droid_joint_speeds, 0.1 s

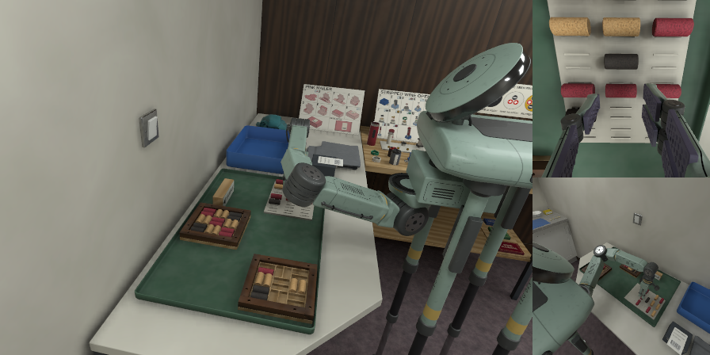R joints -29 108 77 113 68 94 3, 591 -221 76, 0 0 -100, -100 0 0, 50. Torso joints 546. Base. Camera 515 989 741, 13 -88 -46, -98 -18 6

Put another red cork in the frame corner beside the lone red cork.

[0.00, -0.03, 0.06, 0.04, 0.05, -0.05, -0.01, 0.58, -0.001, 0.000, 0.000, 0.00]
